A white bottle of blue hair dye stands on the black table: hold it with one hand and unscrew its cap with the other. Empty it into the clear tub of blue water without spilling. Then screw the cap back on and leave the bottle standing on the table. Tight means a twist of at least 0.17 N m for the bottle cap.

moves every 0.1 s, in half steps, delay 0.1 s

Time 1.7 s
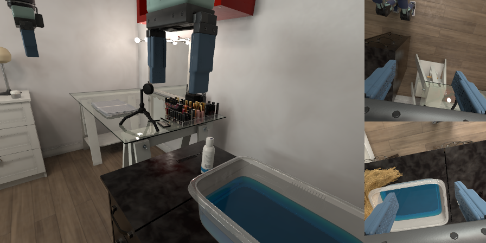C519 R500511323500600500437500578094e446483280 L381505408500600500437500578094e344473349

hold
R501500502500506500500 L504502500497496499500
R500502504500514500500 L511506498492492498500
R501506509500526500500 L528512496482484495500
R501510516500538500500 L546520494474476493500
R501514523500546500500 L570530494468468490500
R500518531500552500500 L590538493465464489500
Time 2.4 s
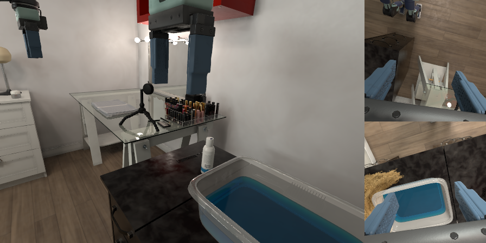C519 R500511324500600500448500586094e446483281 L386506407503600491430509571094e346473355

R501522539500554500500 L608546491464464487500
R503526546500554500500 L620550491461464487500
R503530550500554500500 L627554491461464487500
R504532552500554500500 L628554493461464487500
R503534553500554500500 L631554493464464487500
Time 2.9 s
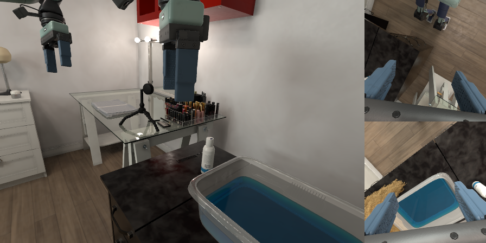C519 R500516332500600500482500598094e448484286 L407516406515594469417530548094e349476371

R502536551500554500500 L631554493464462487500
R502534551500554500500 L631554493464462487500
R502536551500554500500 L629556494463462486500
R503536550500554500500 L630556496463464486500
R503538550500554500500 L630558496463462486500
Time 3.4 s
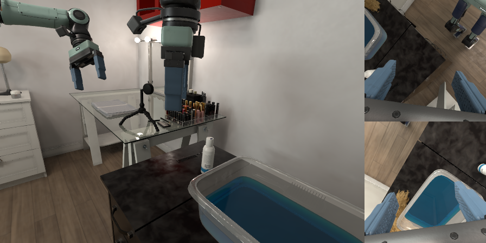C519 R500522341500600500515500599094e450486291 L429525405530583454412543520094e353483386

R503538550500554500500 L631558498464462487500
R503540550502554499500 L631560498464462487500
R502540548502554499500 L629560499464462487500
R503542546500554500500 L628562500464462487500
R503542546500554500500 L626562501464462487500e546568558
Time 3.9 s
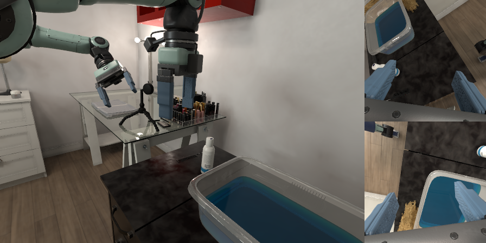C519 R501530352500600500553500585094e452489298 L457538404551565444416551483094e362496402

R503544546500554500500 L626564501464462487500
R502546544500554500500 L624566502463462486500
R502548541500554500500 L623568503463462486500
R502548537500554500500 L621570504464462487500
R501548532500554500500 L619572505464462487500
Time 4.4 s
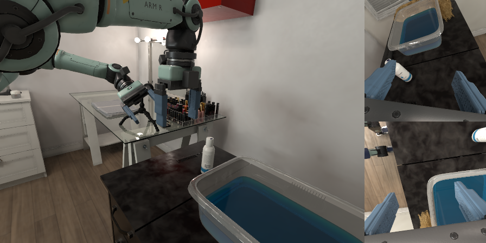C519 R501538360500600500577500563094e453492304 L479549404568548445427550453094e370507411

R501546528502554499500 L616576505464462487500
R501544521500554500500 L612578505464462487500
R501540516500554500500 L603578506464462487500
R500536512500554500500 L593576505465462489500
R500530507500554500500 L580574506465462489500
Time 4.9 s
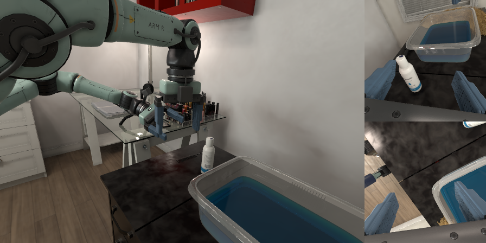C519 R502548365500600500596500528094e454494308 L503564405585526455448538423094e383531418

R499526506500554500500 L565568506465462489500
R499520503500554500500 L550560508466464488500
R501514502500554500500 L538550507466466488500
R500508500500552500500 L524538508473470491500
R500504500500550500500 L516528506480478494500
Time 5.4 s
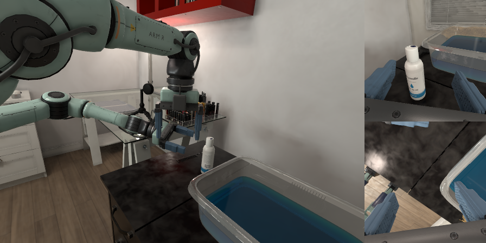C519 R502552366500600500600500491094e453494309 L514576406595511472471520407094e385556420

R500500500500540500500 L508516505488486496500
R500500500 L504508502493492497500
hold
hold
L500500500
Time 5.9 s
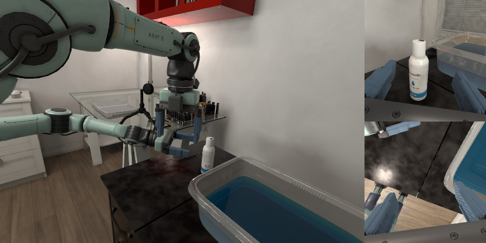C519 R502553366499600500596500471094e453494309 L516579407598507480479514403094e384564420

hold
hold
L507506500497498499500
L522514501494496499500
L544522498491492496500
L567528501485486495495
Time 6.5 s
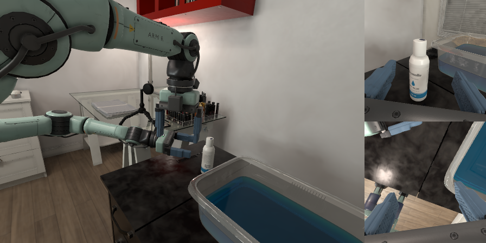C519 R502553366499600500596500471094e453494309 L517580407598506481480512403094e385566419

L583532500482482495500
L592530499480480494495
L589526498483482496500
L579520498489488498495
L560512498
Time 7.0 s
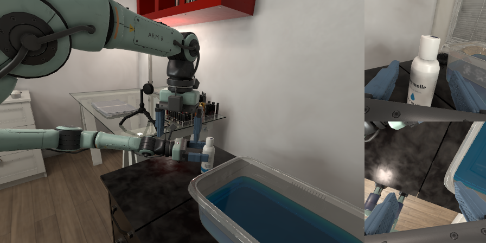C519 R502553366500600500596500471094e453494309 L535586407600501492492501400079e402577406

L542506499497496499495
L526502500
L514500500499498498495
hold
L502500499500500500495
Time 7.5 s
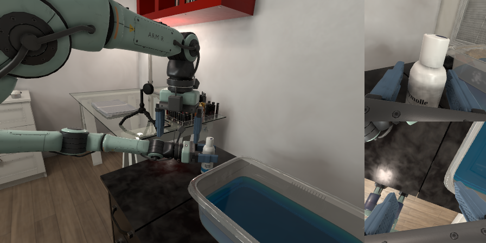C519 R502553366499600500596500471094e453494309 L540586407600500493493500400069e408575401

hold
L500498500500500500495
hold
L500500500500500500495
hold
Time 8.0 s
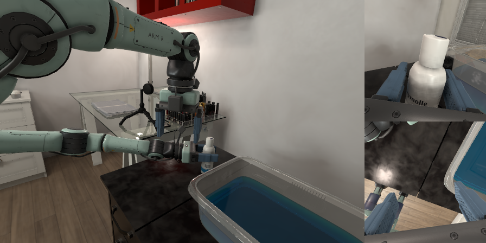C519 R502553366499600500596500471094e453494309 L540586407600500493493500400054e408575400

L500500500500500500495
hold
L500500500500500500495
hold
L500500500500500500495
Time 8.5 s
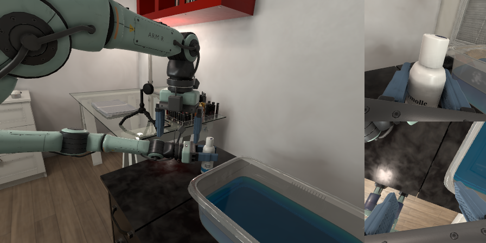C519 R502553366499600500596500471094e453494309 L540586407600500493493500400048e408575400

hold
L500500500500500500505
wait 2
L496492498
L491484494500504500500
L474474478500508500500
R500500500500500500497 L457470461500514500500
R499500503 L433474438500520500500
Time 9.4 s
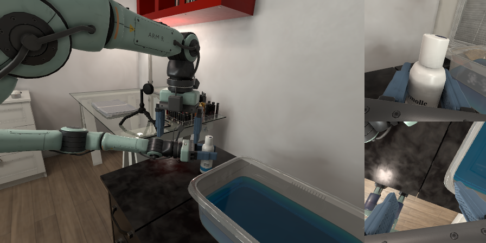C519 R502553366499600500596500471094e453494309 L539584405600500491491500400048e407575402

R498502508499500498493 L413478422500526500500
R496506519 L397488409500528500500
R492510529500500500488 L391496403500530500500
R490514540 L392504405500532500500
R489520547500500500492 L401508411500532500500
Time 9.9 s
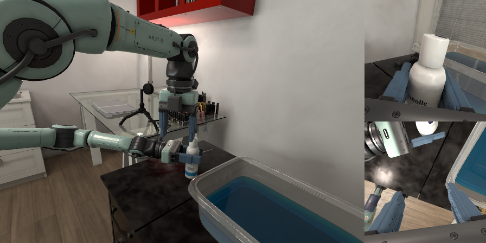C519 R501554370500600500596500471072e453496312 L519581388596500473473500404048e389577415

R490526551 L417518425500530500500
R489532550 L434524440500524500500
R491534541 L456526460500518500500
R493534530 L473524477
R497528518 L488518489
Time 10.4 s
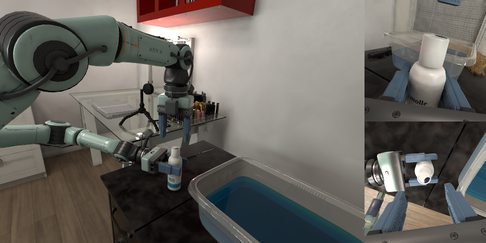C519 R499559378500600499596500471064e453500319 L507584377591500460460500409048e381576418

R499522510
L499506498
R500506500
hold
hold
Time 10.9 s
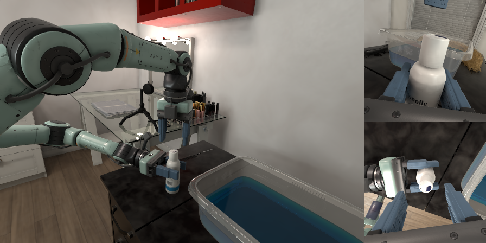C519 R499562380500600499596500471064e453502320 L506586376591500458458500409048e381576418

hold
R500512500500500500495
R500526500
R502546499
R501560497
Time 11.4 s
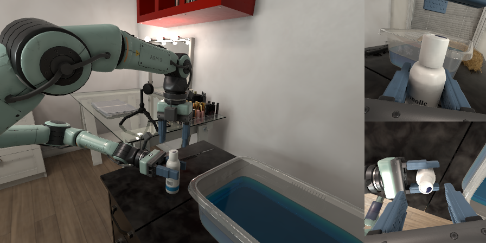C519 R499565380500600499596500471063e454502320 L506586376591500458458500409048e381576418

R501564497502500499495
R500560500
R500546500500500500495
R500532500500500500500
R500518500500500500495
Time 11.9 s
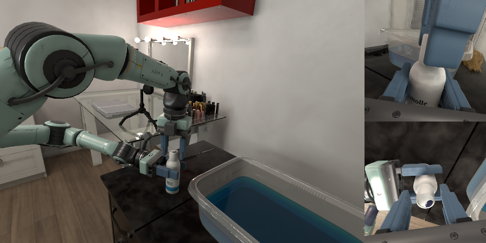C519 R499576379500600500596500471049e455503321 L506586376591500458458500409048e381576418

hold
R500502500500500500495
hold
R500500500500500500495
hold
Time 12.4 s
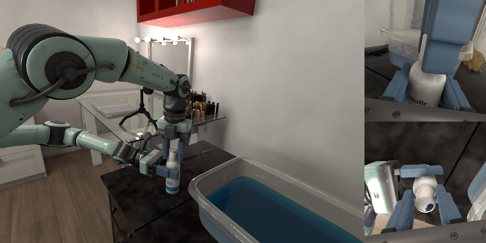C519 R499577379500600500596500471034e455503321 L506586376591500458458500409048e381576418

R500500500500500500495
hold
R500500500500500500495
hold
R500500500500500500495
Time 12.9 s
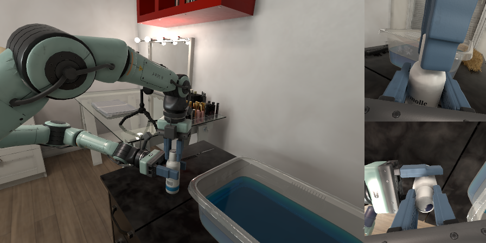C519 R499577379500600500596500471028e455503321 L506586376591500458458500409048e381577418

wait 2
R500500500500484500500 L500500500500502500500
R500500500500466500500
R500500500500436500500 L499500498500504500500
R500500500500410500500 L499500498500508500500
R500500500500384500500e520508483 L499500498500510500500
R500500500500368500500 L499500498500510500500
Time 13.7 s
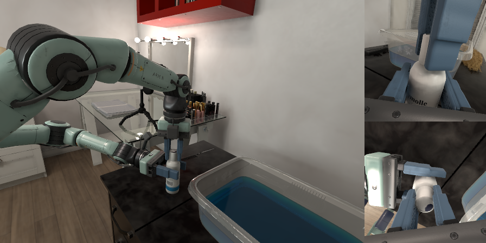C519 R499577379500600500600500496028e456503320 L506586376591500457457500409048e381576419

R500500500500358500500 L501500497500510500500
R500500500501356502500 L499500498500508500500
R500500500501354502500 L499500498500508500500
R500500500501354502500 L499500498500508500500
R499500498500352500500 L501500497500508500500
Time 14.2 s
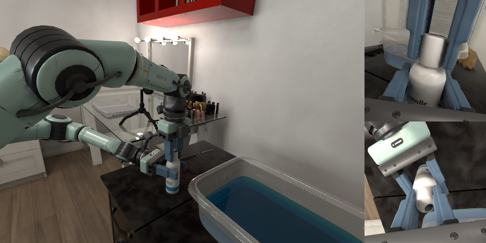C519 R499577379500600500564500577028e459505317 L506586376588500452452500412048e383570419

R500500500500352500500 L499500498500508500500
R500500500500352500500 L499500498500508500500
R500500500498352501500 L499500498500508500500
R500500500498352501500 L499500498500510500500
R500500500500354500500 L499500498500510500500
